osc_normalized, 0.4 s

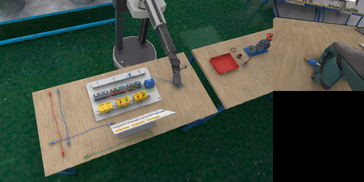R 856 91 796, 23 38 -90, 87 -50 1, 0, tips 18 36 104, 19 57 104, 6 36 87, -8 31 79, -18 32 70. Base. Camera 1406 -709 2276, -38 23 -90, 35 93 9

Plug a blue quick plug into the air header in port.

[0.002, -0.001, 0.019, 0.000, 0.000, 0.000, 1.00, 0.008, 0.055, -0.028, 0.008, -0.044, -0.024, 0.001, -0.017, -0.034, 0.002, -0.007, -0.028, 0.013, -0.009, -0.036, 0.000, 0.000, 0.000]
